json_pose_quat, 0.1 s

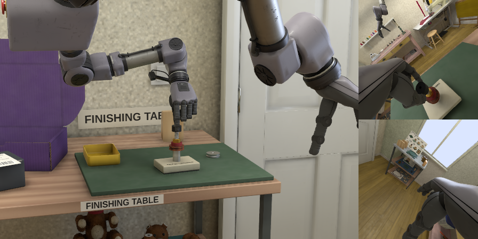R 487 -386 271, 0 0 -100, 100 0 0, 96, tips 15 -12 123, 26 105 124, 5 106 125, -16 106 122, -40 102 103. L 399 389 151, 0 -2 -100, 7 100 -2, 15, tips 14 -24 125, 22 -65 126, 5 -44 74, -11 -40 66, -27 -37 59. Base. Camera -78 -1260 524, 27 94 -20, 96 -28 0
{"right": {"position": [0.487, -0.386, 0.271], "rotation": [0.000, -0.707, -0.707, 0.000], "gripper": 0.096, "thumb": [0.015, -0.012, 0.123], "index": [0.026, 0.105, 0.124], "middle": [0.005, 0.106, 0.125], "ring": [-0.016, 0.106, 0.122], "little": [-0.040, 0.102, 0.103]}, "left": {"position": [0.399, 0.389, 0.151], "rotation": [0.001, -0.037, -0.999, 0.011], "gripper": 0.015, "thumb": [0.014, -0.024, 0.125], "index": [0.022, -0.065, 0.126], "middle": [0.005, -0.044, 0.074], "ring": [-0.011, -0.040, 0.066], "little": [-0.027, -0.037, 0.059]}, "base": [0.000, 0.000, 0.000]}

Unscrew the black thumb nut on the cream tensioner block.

{"left": {"position": [0.399, 0.391, 0.150], "rotation": [-0.002, 0.158, -0.987, 0.009], "gripper": 0.000, "thumb": [0.016, -0.035, 0.122], "index": [0.022, -0.056, 0.123], "middle": [0.005, -0.044, 0.072], "ring": [-0.011, -0.040, 0.063], "little": [-0.027, -0.037, 0.057]}}
